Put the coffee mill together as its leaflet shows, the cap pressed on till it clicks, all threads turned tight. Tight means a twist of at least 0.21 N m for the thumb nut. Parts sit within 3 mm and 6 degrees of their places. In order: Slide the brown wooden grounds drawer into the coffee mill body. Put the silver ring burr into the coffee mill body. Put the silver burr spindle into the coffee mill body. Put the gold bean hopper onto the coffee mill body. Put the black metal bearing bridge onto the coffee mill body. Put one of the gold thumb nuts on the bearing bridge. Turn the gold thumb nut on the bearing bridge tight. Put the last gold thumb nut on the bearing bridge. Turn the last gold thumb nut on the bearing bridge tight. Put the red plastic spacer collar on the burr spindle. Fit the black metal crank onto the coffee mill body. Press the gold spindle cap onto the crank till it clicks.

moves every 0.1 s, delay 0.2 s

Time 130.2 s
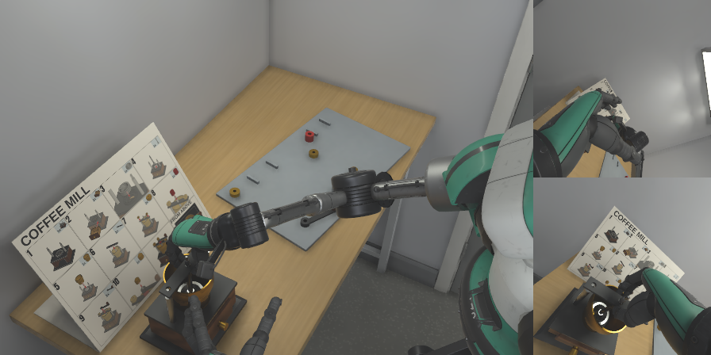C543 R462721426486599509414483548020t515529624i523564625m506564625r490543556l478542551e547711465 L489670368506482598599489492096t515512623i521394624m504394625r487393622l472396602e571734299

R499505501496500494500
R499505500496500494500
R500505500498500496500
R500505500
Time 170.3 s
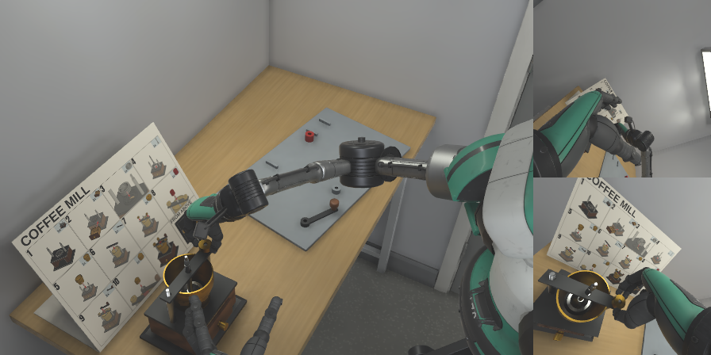C543 R469722440500600499427501568024t514527624i523565626m506566625r490540566l479539560e549701477 L489670368506482598599489492096t515512623i521394624m504394625r487393622l472396602e571734299

Rt501498500
Rt499498500m500499500
R500500500t497498500m500499500
R500500500500497500500
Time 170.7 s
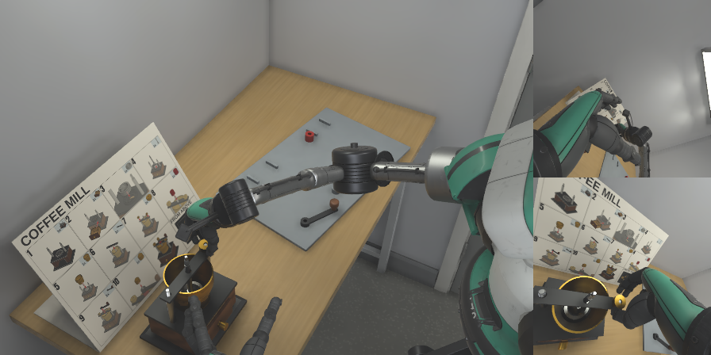C543 R469722440500600500438500578029t518526624i523570625m506570625r490540566l479539560e546701473 L489670368506482598599489492096t515512623i521394624m504394625r487393622l472396602e571734299

R500500500499479500500
R500499501499460500500
R501499502500451500500
R501499501500449501500e526493532
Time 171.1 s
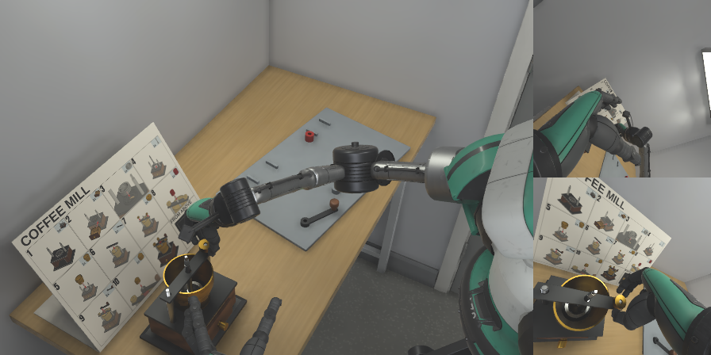C543 R469722439501600500429500570030t515525624i523570625m506569625r490540566l479539560e548701476 L488670368506482598599489492096t515512623i521394624m504394625r487393622l472396602e571734299

R500499500499448501500
R500498500499448500500
R500499500499448500500
R500499501499451501500
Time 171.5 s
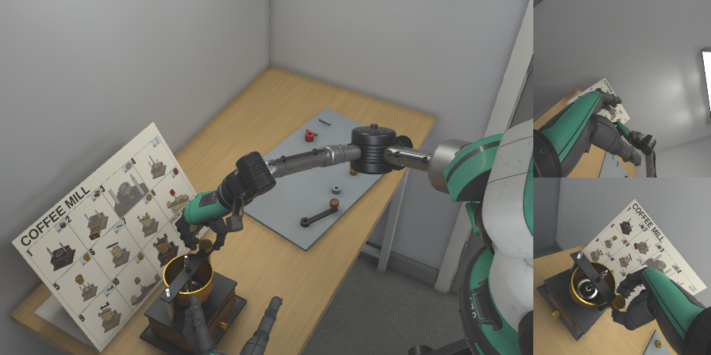C543 R469722440501600501400501507030t515524624i523570625m506569625r490540566l479539560e558699488 L489670368506482598599489492096t515512623i521394624m504394625r487393622l472396602e571734299

R500499501498468501500
hold
hold
R500500500500500501500
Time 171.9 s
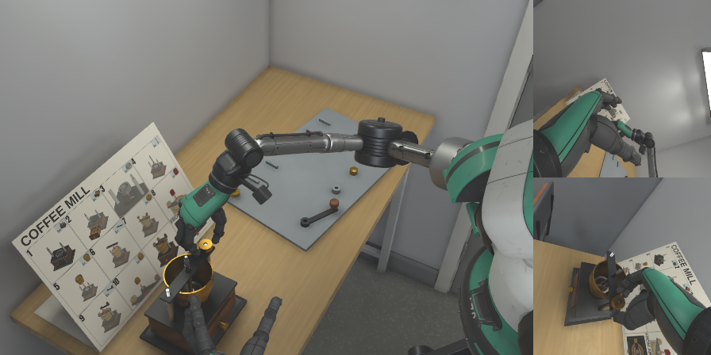C543 R469722440501600501416501446030t515524624i523570625m506569625r490540566l479539560e560698491 L489670368506482598599489492096t515512623i521394624m504394625r487393622l472396602e571734299

hold
R500499500500500500500
R500499500
hold
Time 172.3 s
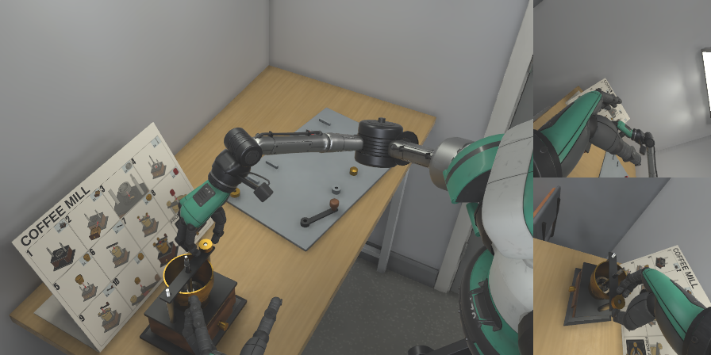C543 R469722440500600500417500444030t515524624i523570626m506569625r490540566l479539560e560698491 L489670368506482598599489492096t515512623i521394624m504394625r487393622l472396602e571734299

R500500500500501500500
R501501500500508500500
R501501500500516500500
R501501500500524500500
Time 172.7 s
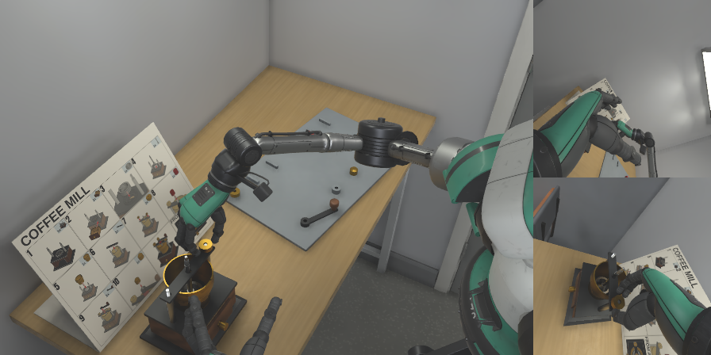C543 R469722440500600500416500446030t515524624i523570625m506569625r490540566l479539560e560698491 L489670368506482598599489492096t515512623i521394624m504394625r487393622l472396602e571734299

R500500500500527500500
R500500500500519500500
hold
hold
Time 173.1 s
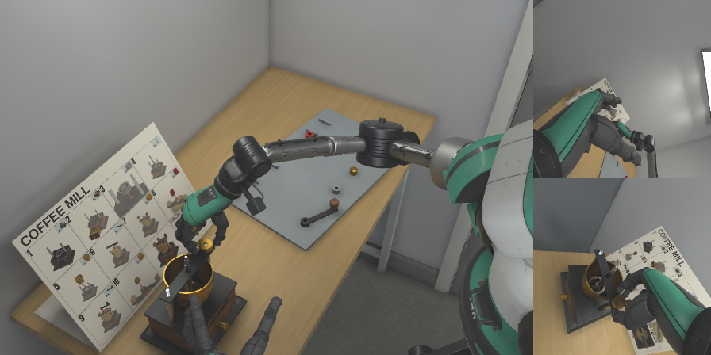C543 R469722440500600500403500476030t515524624i523570625m506569625r490540566l479539560e561698491 L489670368506482598599489492096t515512623i521394624m504394625r487393622l472396602e571734299

Rt500502500i500497500m500498500
Rt500507500i500491500m500492500
Rt500511500i500488500m500489500
Rt500501500i500499500m500500499
Rt501514495i499496497m500497497r500500498l500500498
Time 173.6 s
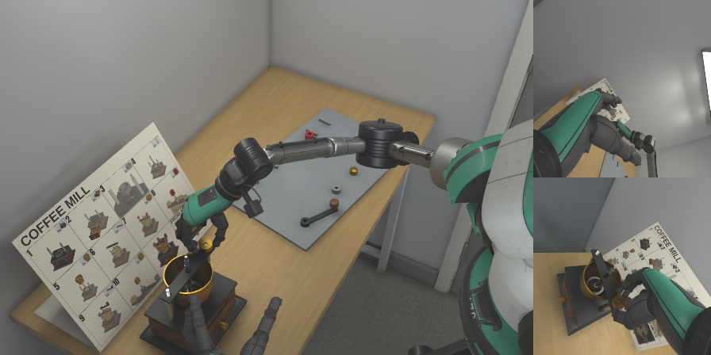C543 R469722440500600500402500479026t515526624i524567626m506567625r490540566l479539560e560699491 L489670368506482598599489492096t515512623i521394624m504394625r487393622l472396602e571734299

Rt503527489i498490494m499491494r500500497
Rt504532486i498485494m499487494l501500497
Rt503530488r500500497l501501497
R499499499500501501500t503531487i497483495m500487495r500500497
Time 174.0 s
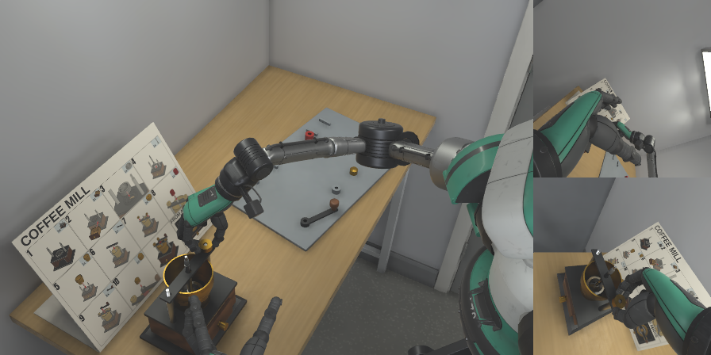C543 R469722440500600500402500479021t515528624i524564625m506564624r490540565l479539559e561699491 L489670368506482598599489492096t515512623i521394624m504394625r487393622l472396602e571734299

R499499499500507500500l500500498
R499499500500513500500r500500497l500500498
R499499500500516500500i498484494l500500498
R500499500500517500500
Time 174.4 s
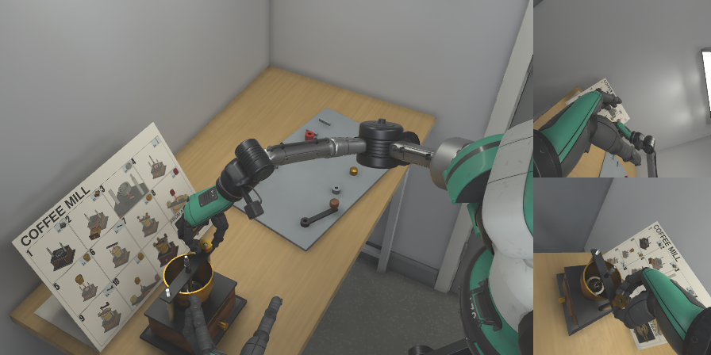C543 R470722440500600500402500482019t515530624i523564625m506563624r491540561l479540555e560699491 L489670368506482598599489492096t515512623i521394624m504394625r487393622l472396602e571734299

R500499500500517500500r499501498l500501498
R499499500501517500500
R499499500501517500500e492499493
R500499500500517500500t506532487r500501498l500501499
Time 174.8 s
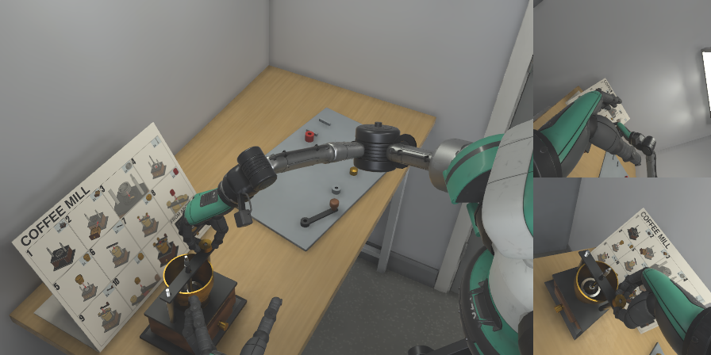C543 R470722440500600499400500506019t513530624i524563625m506563624r490540559l479540553e559700489 L489670368506482598599489492096t515512623i521394624m504394625r487393622l472396602e571734299

R500500500500517500500
R500500500500517500500
R500499500500517500500r500502499
R500500500500517499500
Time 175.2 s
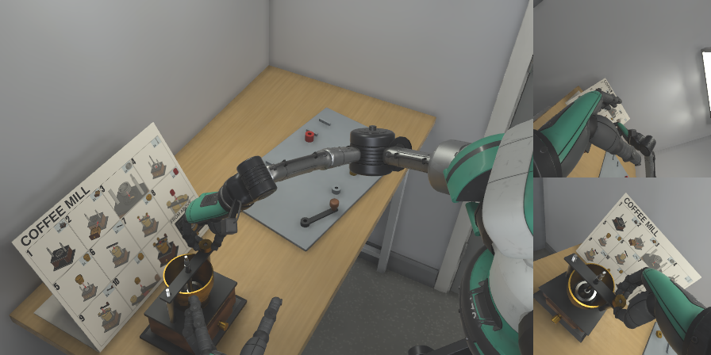C543 R469722440500600500404500530019t513530624i524563625m506563624r490541557l478541551e556700486 L489670368506482598599489492096t515512623i521394624m504394625r487393622l472396602e571734299

R500500500501517499500
R500500500501516500500
R500500500500510500500
hold
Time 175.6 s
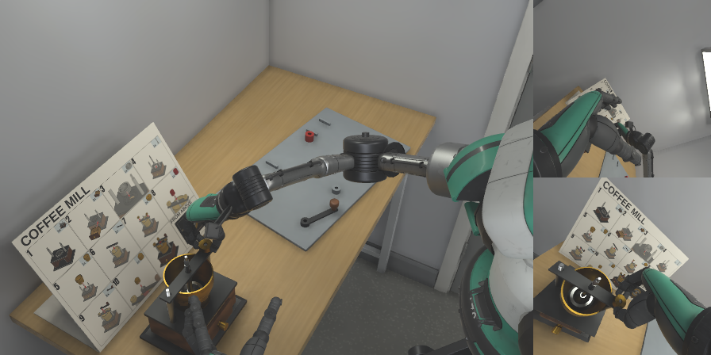C543 R469722440500600500415500552019t514530624i524563625m506563624r490543556l478542551e552701481 L489670368506482598599489492096t515512623i521394624m504394625r487393622l472396602e571734299

hold
Rt505524491i498488496m500490496
Rt502509498i499496499m500496499
Rt500499500i500501500m500501500
Rt500499500i500501500m500501500
Rt500499500i500502500m500502500
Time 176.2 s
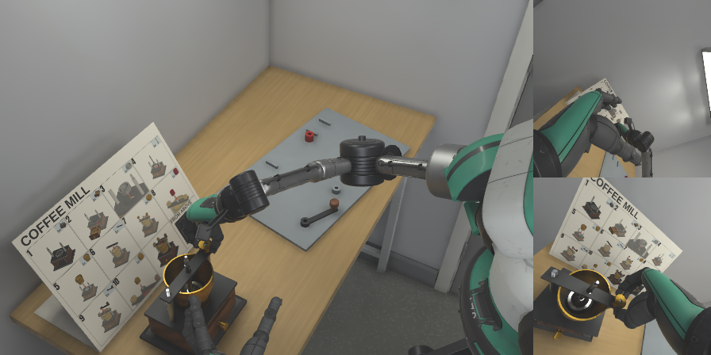C543 R469722440500600500419500559020t514529624i524563625m506564624r490543556l478542551e550701479 L489670368506482598599489492096t515512623i521394624m504394625r487393622l472396602e571734299

Rt500498500i500502500m500502500
Rt501495500i500505500m500505500r500499501l500499501
Rr500499502l500498504
R500499500t501498500r500498506l500499503
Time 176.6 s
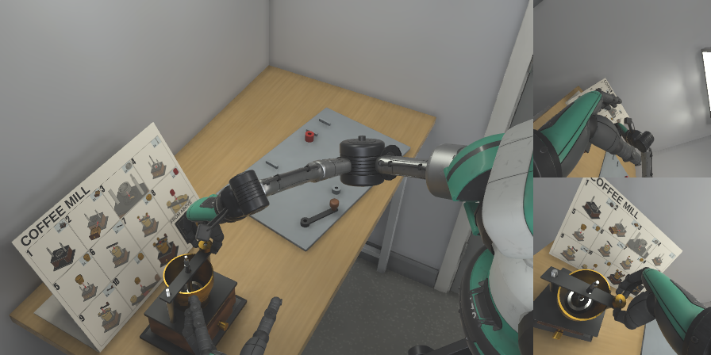C543 R469722440500600500419500559026t513526624i524566625m506567624r490543556l478542551e550701479 L489670368506482598599489492096t515512623i521394624m504394625r487393622l472396602e571734299

Rm500501501r500499504l501498503
R500499500500496500500r500499506l501499504
R500500500500477500500r500499505l501499504
R500500501500457500500l500501503e523493528
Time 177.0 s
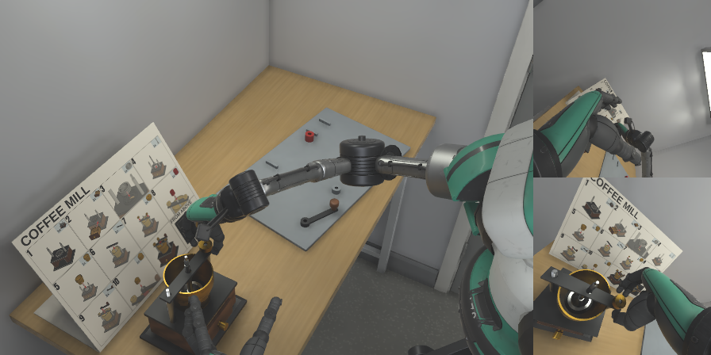C543 R469722440500600500419500559033t514523624i524570625m506571625r490541561l478539555e550701479 L489670368506482598599489492096t515512623i521394624m504394625r487393622l472396602e571734299

R501499501500446500500t501500500l500500502
R501498501499443501500r500500501
R500499500499443501500
R500499501499447501500
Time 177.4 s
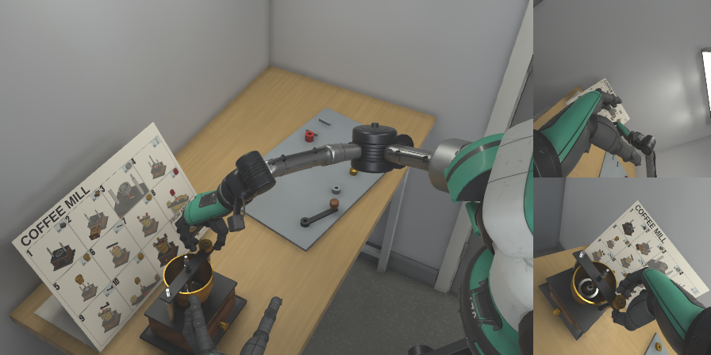C543 R469722439501600501400501502032t515523624i524570625m506571625r490540565l478539559e557699488 L489670368506482598599489492096t515512623i521394624m504394625r487393622l472396602e571734299

R499499500499466501500
R499498500499486501500
hold
R501499500
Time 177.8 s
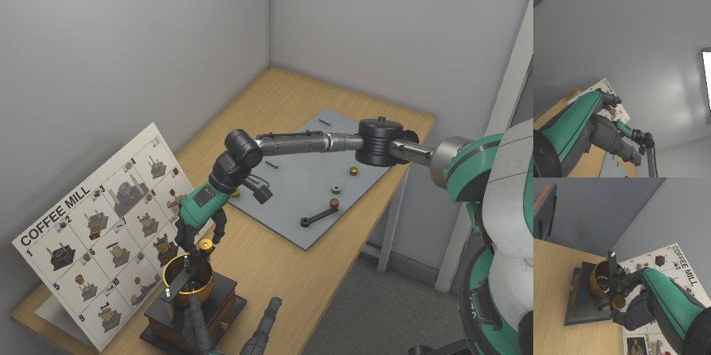C543 R469722440500600501416500445032t515523624i524570625m506571625r490540566l479539559e560697491 L488670368506482598599489492096t515512623i521394624m504394625r487393622l472396602e571734299

hold
hold
R500501501
hold
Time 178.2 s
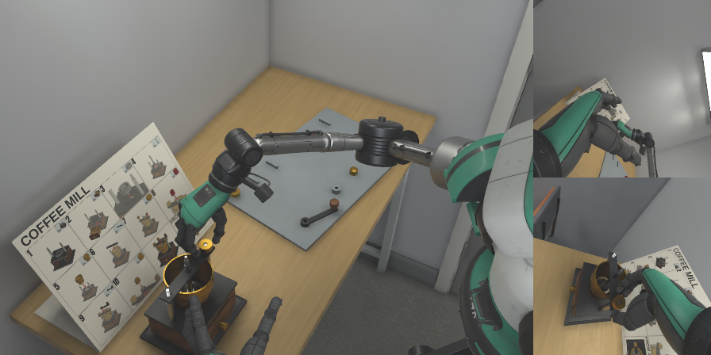C543 R469722439500600500417500444032t515523624i524570625m506571625r490540566l479539559e560697491 L489670368506482598599489492096t515512623i521394624m504394625r487393622l472396602e571734299

hold
hold
R501500500500506500500t500501500m500499500
R501500500500512500500t500507499i499497500m500496499r500500499l500500499
R501500500500509500500t500504500i500496500m500495500r499500500l501500500
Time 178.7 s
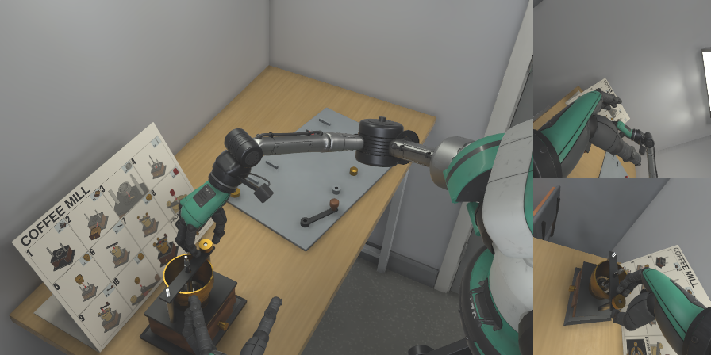C543 R469722440500600500417500445032t515523624i524570625m506571625r490540566l479539559e560697491 L489670368506482598599489492096t515512623i521394624m504394625r487393622l472396602e571734299

Rt500508500i500490500m500490500
Rt500501500i500496500m500497500
Rt501512496i499495498m500496497r500500498l500501499
Rt503525491i498491496m500491495r501500497l500500497
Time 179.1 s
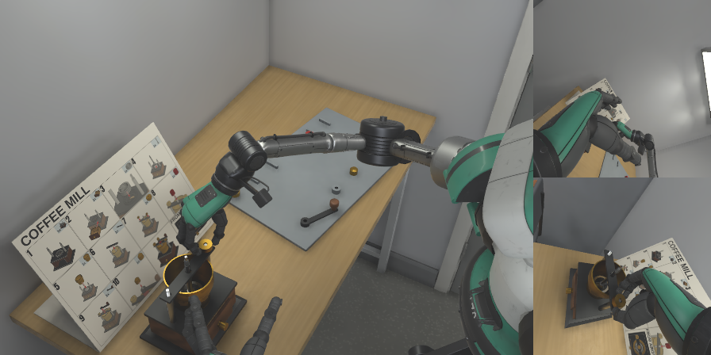C543 R470722440500600500411500454023t515528624i524566625m506565626r490540566l479539559e561698491 L489670368506482598599489492096t515512623i521394624m504394625r487393622l472396602e571734299

Rt504532487i498487495m499487494
Rt503530488r500500497l501500497
R500499499500501500500t503531487i497483495m499485494r500500497
R499499499500507500500l501501498
